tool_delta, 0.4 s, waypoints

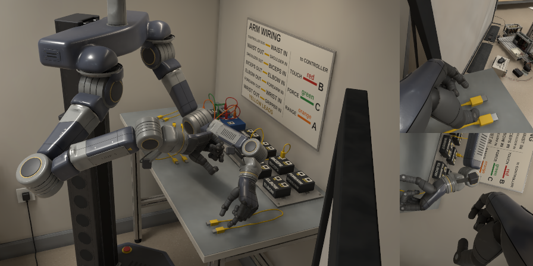R 81 585 1010, 81 53 -25, 30 0 95, 23, tips 16 20 106, 16 74 107, 7 43 74, -10 40 66, -22 39 60. L 111 792 1053, -58 79 -22, -36 0 93, 26, tips 15 -18 125, 15 -75 126, 6 -44 74, -10 -40 66, -21 -39 60. Base. Camera 1637, 1 43 90, 100 -3 0

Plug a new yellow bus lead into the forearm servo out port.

R500500500500500500501t500500500i500500500m500500499r500500500l500500500 L500498515500500500491t500493500i500505500m499500500r500499500l500501499 B500500500
